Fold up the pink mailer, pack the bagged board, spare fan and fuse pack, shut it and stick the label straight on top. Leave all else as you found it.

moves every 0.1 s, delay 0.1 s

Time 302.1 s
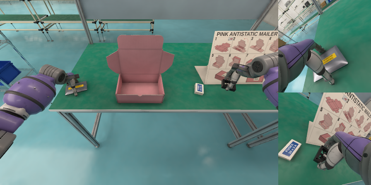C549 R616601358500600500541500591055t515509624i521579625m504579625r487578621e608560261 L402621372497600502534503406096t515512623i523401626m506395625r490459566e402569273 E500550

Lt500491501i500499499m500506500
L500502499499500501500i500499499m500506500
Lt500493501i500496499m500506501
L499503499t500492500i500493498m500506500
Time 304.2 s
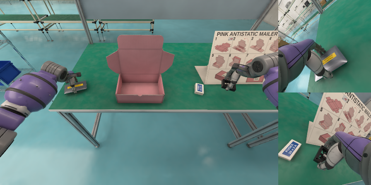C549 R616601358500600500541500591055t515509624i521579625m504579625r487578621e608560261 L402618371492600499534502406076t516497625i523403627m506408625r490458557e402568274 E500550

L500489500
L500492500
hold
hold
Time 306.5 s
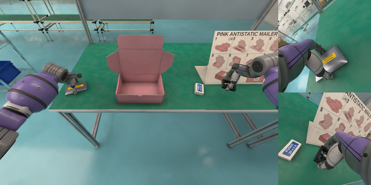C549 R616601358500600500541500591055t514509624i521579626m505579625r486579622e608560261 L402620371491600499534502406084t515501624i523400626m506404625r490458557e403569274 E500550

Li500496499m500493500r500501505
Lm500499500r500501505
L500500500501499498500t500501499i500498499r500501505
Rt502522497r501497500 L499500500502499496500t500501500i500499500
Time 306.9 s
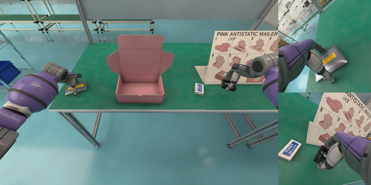C549 R616601358500600500541500591055t514509624i521579626m505579625r486579622e608560261 L402620371492600499534502406096t515509624i523395625m506395625r490459563e403569274 E500550

L498500500502499494500i501500500
L498500500502499494500e495497497
L498501500
L499503500
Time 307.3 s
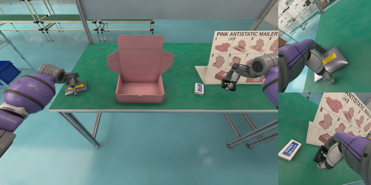C549 R616601358500600500541500591055t515509624i521579626m505579625r487578622e608560261 L402621372499600501536502407096t515511623i524396625m506396625r490460566e402569273 E500550

L500505500
L501505500
hold
hold
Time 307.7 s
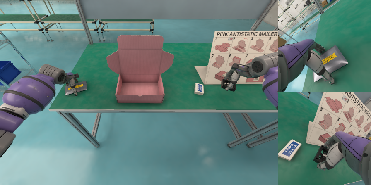C549 R616601358500600500541500591055t516509624i521579626m505579625r487578622e608560261 L402621372499600502536502407096t515511623i524396625m506396625r490460566e402569273 E500550

L500504500t501494501i499504501m500504501
Lt500492501i499506501m500506501
hold
Lt500492501i500504500
Li500503499m500505500
Lt500493500i500503499
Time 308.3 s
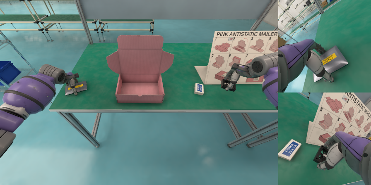C549 R615601358500600500541500591055t516509624i521579626m505579625r487578622e608560261 L402621372499600502536502407091t514506624i523403626m506398625r490460566e402569273 E500550

Lt501493501i500504500m500505501
Lt501492501i500506501m500506501
Lt501492500i500506500
Lt500497501i501500500
Li500499500m500505500
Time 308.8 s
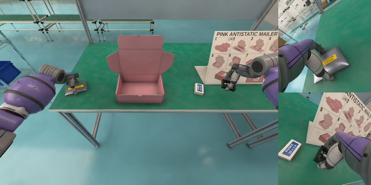C549 R615601358500600500541500591055t516509624i521579626m505579625r487578622e608560261 L402621372499600502536502407084t515504624i523408626m506402625r490460566e402569274 E500550

hold
Lt500498500m500505500
Lt501499500m500505500
Lm501505500
Lm500505500
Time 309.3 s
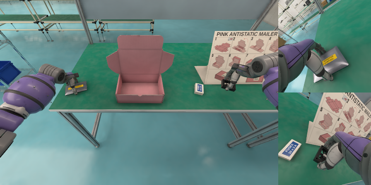C549 R615601358500600500541500591055t516509624i521579626m505579625r487578622e608560261 L402621372499600502536502407082t515503624i524406625m506407625r490460566e402569274 E500550

Lt500494501i500502500m500501500
Lt500489501i500504500m500503500r500500497
Lt501488501m500504500
L500504499m500505500r500500497
L500503499t501488501i500504500r500500497
L500501499
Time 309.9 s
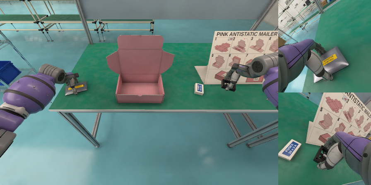C549 R615601358500600500541500591055t516509624i521579626m505579625r487578622e608560261 L402621372500600501536502407080t514502624i524407625m506407625r490460563e402569274 E500550

L499500500i500505501m500506500r500500497
L499498500
L500496500r500499497
L500494500
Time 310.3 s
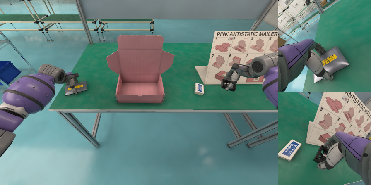C549 R616601358500600500541500591055t516509624i521579626m505579625r487578622e608560261 L402621372499600501536501407080t515502624i524407625m506407625r490460560e402569273 E500550

L500492500
L500490500r500499498
L500490500
L500494500
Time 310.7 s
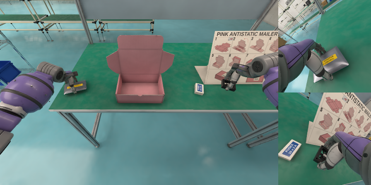C549 R616601358500600500541500591055t516509624i521579626m505579625r487578622e608560261 L402618372499600502536502407080t515502624i524407626m506407625r490458557e401568273 E500550

hold
hold
R489499498500498500500 L507485496
R479497496500496500500 L516470492
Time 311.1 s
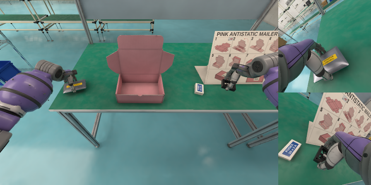C549 R616601358500600500541500591055t516509624i521579626m505579625r487578622e608560261 L402616372499600502536502407080t515502624i524407626m506407625r490458556e401568273 E500550

R471496494500495500500 L525458489500501500500
R470496494500494500500 L532459487500502500500
R466497495500493500500 L542467486500504500500
R464497494500493500500 L551479485499505500500
